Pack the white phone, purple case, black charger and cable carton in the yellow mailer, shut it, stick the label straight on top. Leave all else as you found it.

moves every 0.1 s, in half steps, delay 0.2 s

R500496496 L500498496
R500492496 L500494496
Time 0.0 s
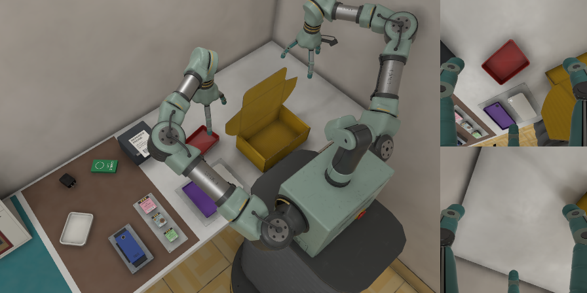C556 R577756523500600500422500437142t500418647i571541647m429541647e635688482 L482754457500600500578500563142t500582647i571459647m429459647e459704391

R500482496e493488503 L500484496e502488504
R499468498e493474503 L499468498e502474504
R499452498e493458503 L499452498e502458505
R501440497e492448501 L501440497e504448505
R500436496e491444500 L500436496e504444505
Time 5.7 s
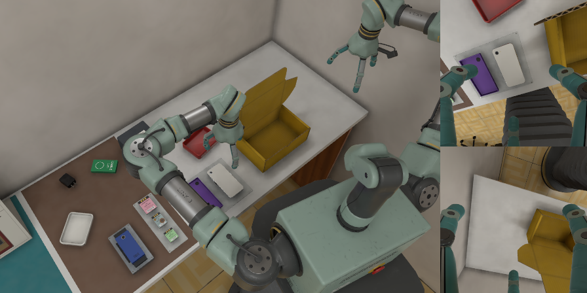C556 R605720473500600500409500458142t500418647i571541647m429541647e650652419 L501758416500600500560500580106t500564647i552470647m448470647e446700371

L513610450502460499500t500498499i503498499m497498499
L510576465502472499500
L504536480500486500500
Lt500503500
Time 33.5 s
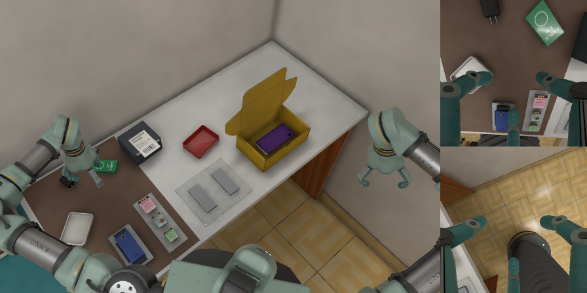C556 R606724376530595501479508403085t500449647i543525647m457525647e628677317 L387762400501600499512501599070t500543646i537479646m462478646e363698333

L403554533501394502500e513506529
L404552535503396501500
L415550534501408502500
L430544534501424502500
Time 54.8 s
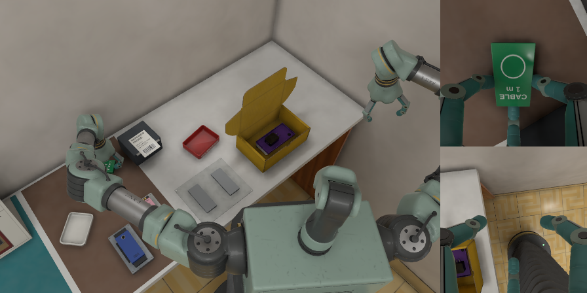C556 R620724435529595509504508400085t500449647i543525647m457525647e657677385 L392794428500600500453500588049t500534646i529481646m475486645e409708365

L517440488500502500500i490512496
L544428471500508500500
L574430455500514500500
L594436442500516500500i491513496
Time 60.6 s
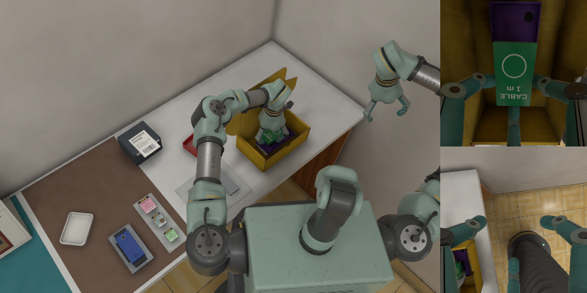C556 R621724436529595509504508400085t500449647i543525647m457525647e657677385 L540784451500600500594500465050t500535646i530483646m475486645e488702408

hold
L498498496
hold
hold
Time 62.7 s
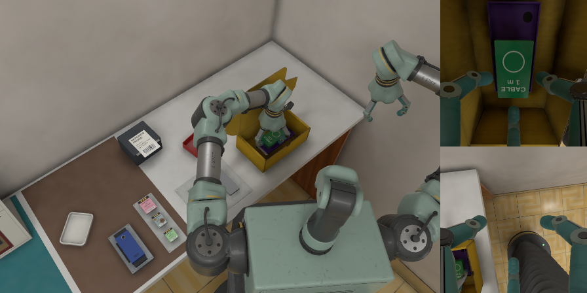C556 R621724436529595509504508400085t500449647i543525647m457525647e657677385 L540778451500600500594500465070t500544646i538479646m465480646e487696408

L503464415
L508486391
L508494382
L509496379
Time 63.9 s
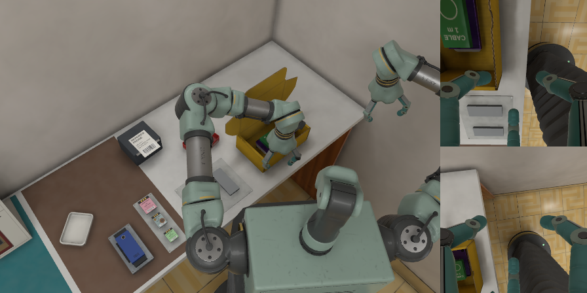C556 R621724436529595509504508400085t500449647i543525647m457525647e657677385 L543768418500600500594500465072t500544647i538478646m462478646e478685406

B501498504
R498496496 B502492515
B505483532
B508475548
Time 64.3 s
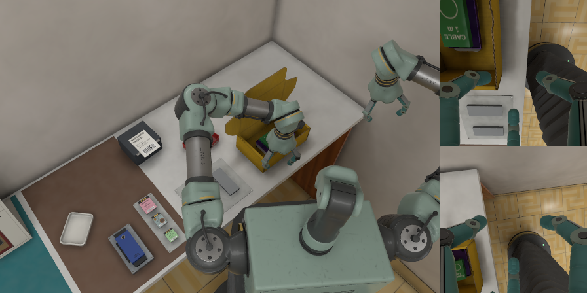C556 R620724437529595510506508401085t500449647i543525647m457525647e657677387 L542768418500600500594500466072t500544647i538478646m462478646e478685405

B510469560
B511465568
B512463571
B512464569
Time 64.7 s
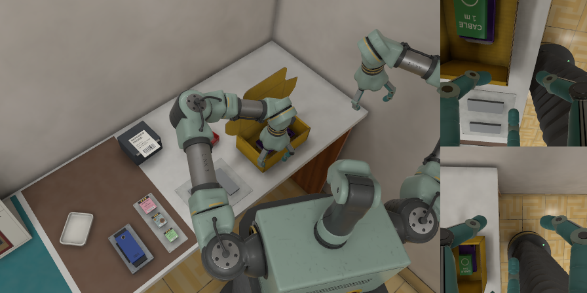C556 R610724453527595514522508403085t500449647i543525647m457525647e654677410 L536768422500600500598500482072t500544647i538478646m462478646e475685398

B511467563
B509473553
B506480539
B503489521
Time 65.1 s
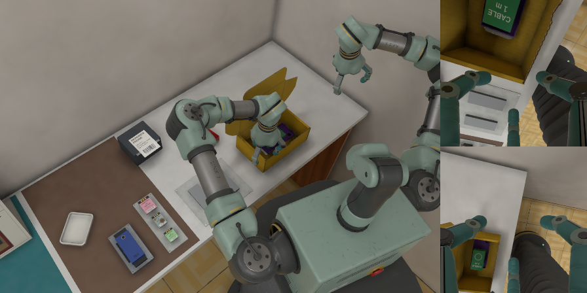C556 R596724470524595519540508409085t500449647i543525647m457525647e647677435 L529768426500600500600500501072t500544647i538478646m462478646e472685390

hold
hold
hold
hold
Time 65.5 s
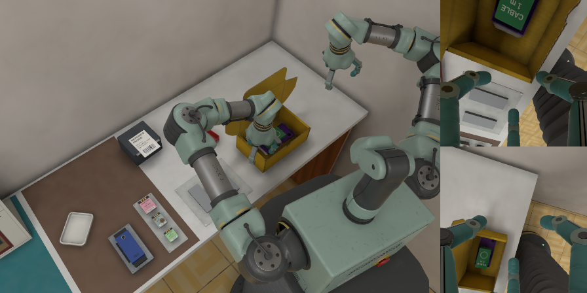C556 R592724472523595520543508410085t500449647i543525647m457525647e645676439 L527768425500600500600500504072t500544647i538478646m462478646e472685388

hold
R490506511496484506500t500504500i496498500m504498500 L491480504505514498500t500495500i497502501m503502501
R475510518492468510500t500512500i490494500m510494500 L480458505509526496500t500488500i490506501m510506501
R464512523490454516500t500512500i490494500m510494500 L472442506515536493500t500487499i490506500m510506500
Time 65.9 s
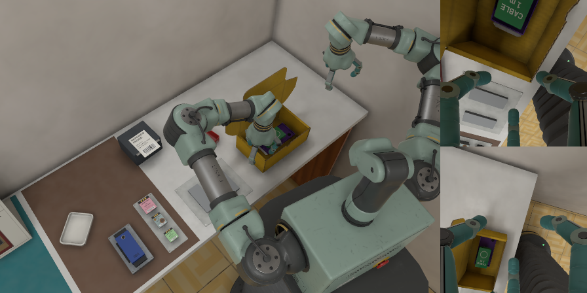C556 R592724473522596520545508411083t500450647i543525647m457525647e646677439 L527768426500600501600500502071t500543647i538478646m462478646e472685388

R462514524490452516500t500512500i490494500m510494500 L469440505515538493500t500487500i489506500m511506500
R463516526488452517500t500512500i489494500m511494500 L470442507515540493500t500487500i489506500m511506500
R466518526488452517500t500512500i489494500m511494500 L472442511515540493500t500495500i495503500m505503500
R467518528488452517500t500512500i489494500m511494500 L472444511513540494500t500492497i489506496m511506496
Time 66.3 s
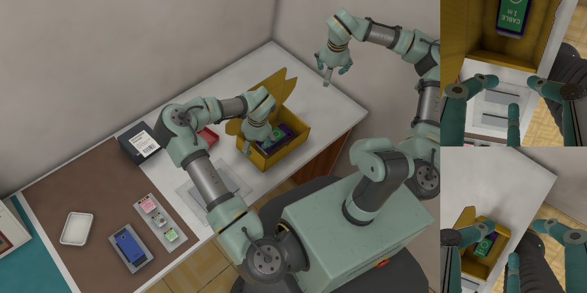C556 R586727477508598517567507426054t500466647i531518647m469518647e645681441 L522758428505600509598497480040t500526647i525485647m475486647e465679383

R465516529489452518500t500503499i496498499m504498499 L472446511513538494500t500497500i496502500m503502500
R464516527489452518500t500512496i486492494m514492494 L472450511513538494500t500494498i492505497m507504497
R462516528489452518500t500502500i497498500m503498500 L472454511515538493500t500487495i484509492m516509492
R464516527490452518500t500510497i488493495m512493495 L467458515515536493500t500499500i498501500m502501500
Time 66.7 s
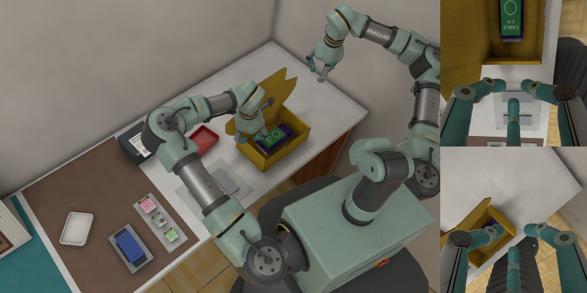C556 R579731483494599509585510448030t500477645i520512645m480512645e643685442 L518749430511598515590496457024t500520646i517490646m482490645e459675377

R464518527490452516500t500498502i503501503m497501503 L465462520513534494500t500496499i494504498m506504498
R464518527490452516500t500504499i494497498m505497498 L461466526511532495500t500508504i509495505m491495505
R465518529488452517500t500511495i487492493m513492493 L459468530509528496500
R463516530489452518500t500497501i504502502m496502502 L456478533509526496500
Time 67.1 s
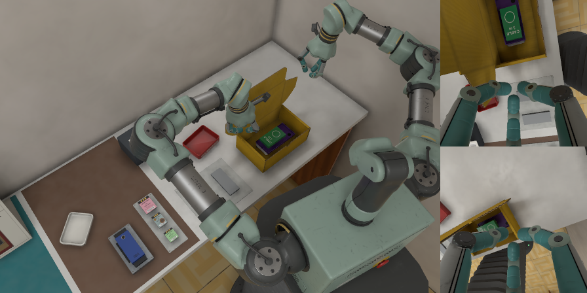C556 R573734488483599499595516473018t500482645i514508645m485508645e637688445 L512742434518596519579497439010t500515644i510494643m489494643e454674372

R462516528489452518500t500493503m492505504 L455486536509524496500
R462518528490452516500 L451492538509524496500
R466516526490454516500 L455494536509522496500
R474510516494468511500 L468496526507516497500
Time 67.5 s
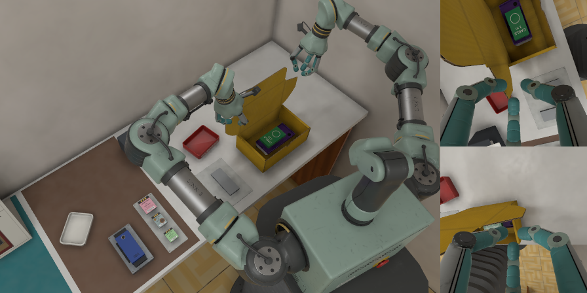C556 R566738493475596485597525500023t500480646i517509646m484509646e626690448 L505740441524595521569499427025t500520647i517490646m482490646e451677370

hold
R498498496501494502500 L496498500
hold
hold
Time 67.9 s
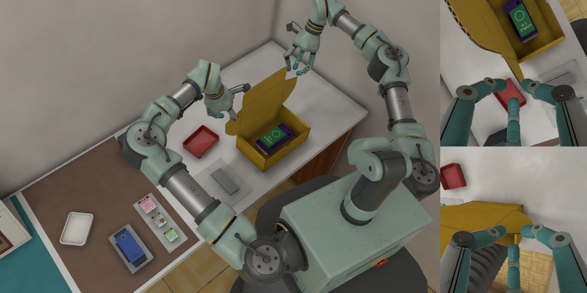C556 R563740496473594478595530512025t500479647i518510647m482510646e617691448 L501739445527594522563500423025t500521647i517490646m482490646e451678370

hold
L499498498
hold
R498500495
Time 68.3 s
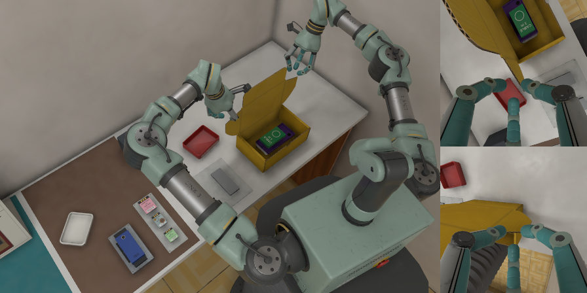C556 R563739496473594478595530513025t500479647i518510647m482510646e617691448 L501739445527594522563500423025t500521647i517490646m482490646e450679370

L501498497
hold
R500498496 L499498498
hold
hold
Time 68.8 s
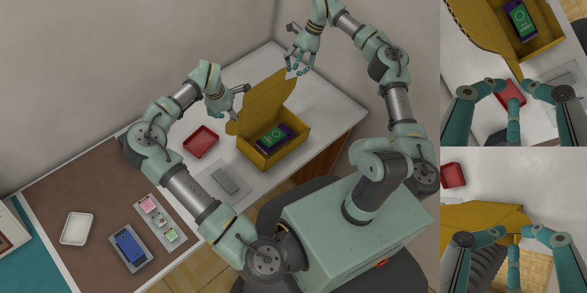C556 R563740496473594478595530513025t500479647i518510647m482510646e617691449 L501739445527594522563500423025t500521647i517490646m482490646e451679370

hold
R493516485 L505518498
R487534477 L512538501
R485546476 L515550504
R485542482499504498500 L513544505497496499500
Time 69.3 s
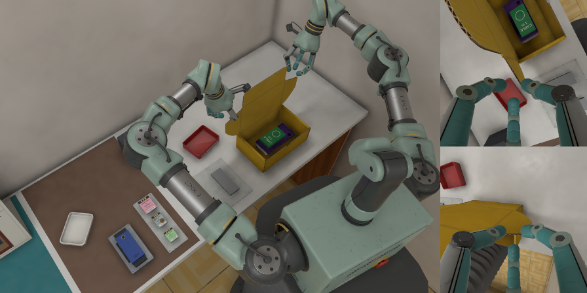C556 R562741495473594478595530513025t500479647i518510647m482510646e618692449 L501741445527594522563500423025t500521647i517490646m482490646e451680371

R488530488493526494500 L510530507493476494500
R490518492486548489500 L505518506487452491500
R490506493483566486500 L502506505483434486500
R493500494482572484500 L503500501482428484500
